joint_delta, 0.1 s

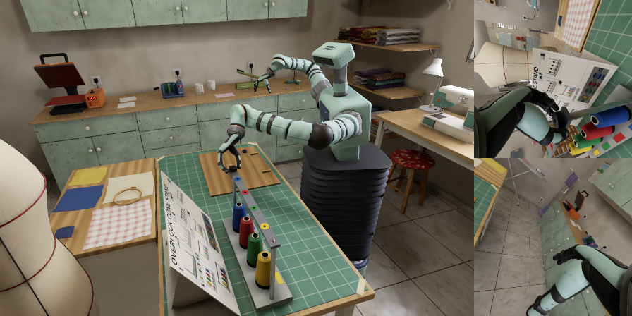R joints 138 116 -105 128 -130 103 -150, 400 -399 1141, 0 0 -100, 91 -42 0, 81, tips 13 -10 103, 18 89 104, 3 90 105. L joints 90 78 -68 87 93 -128 82, 549 493 1115, -32 56 -77, -87 -50 0, 33, tips 13 -17 104, 20 -62 105, 5 -62 105. Torso joints 230. Base. Camera 488 1316 1607, 5 -88 -48, -100 -3 -4

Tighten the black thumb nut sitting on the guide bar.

L521470476453540434581501t500500500i500500500m500500500 B500500500
